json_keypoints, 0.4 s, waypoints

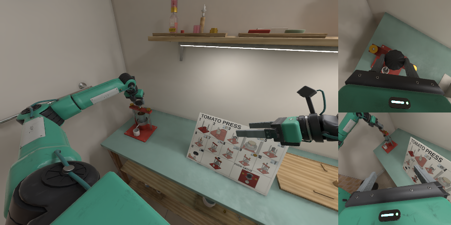R 509 -18 385, 13 81 -57, 91 -33 -25, 110. L 577 612 253, 41 20 -89, 45 -89 1, 56. Base. Camera 124 48 657, 67 46 -58, 56 -83 0
{"right": {"points": [492.9, -114.8, 453.7, 449.4, 3.4, 401.0, 567.9, -39.0, 368.4]}, "left": {"points": [527.8, 587.3, 359.8, 594.4, 577.7, 253.4, 559.9, 645.6, 253.0]}, "base": [0.0, 0.0, 0.000]}

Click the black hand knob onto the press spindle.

{"right": {"points": [494.6, -112.0, 453.6, 451.0, 6.0, 400.7, 569.5, -36.4, 368.3]}, "left": {"points": [531.2, 589.1, 363.2, 593.2, 583.1, 255.4, 563.3, 642.1, 255.3]}, "base": [0.0, 0.1, 0.000]}
